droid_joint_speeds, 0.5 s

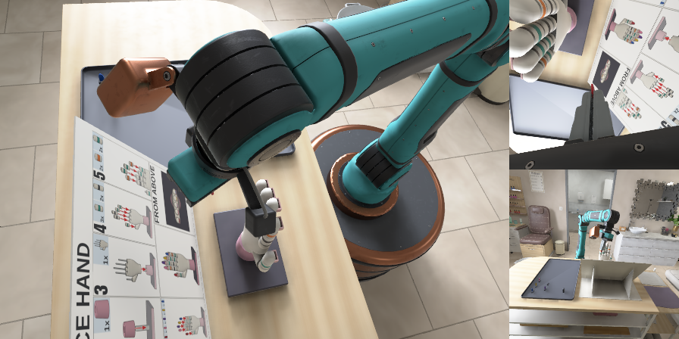R joints -20 5 77 -11 97 83, 677 184 264, 7 -17 -98, 90 44 -1, 1. Camera 723 382 692, -23 -42 -88, -96 26 12

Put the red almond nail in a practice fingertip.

[-0.30, 0.07, -0.18, -0.05, 0.29, 0.83, 1.00]
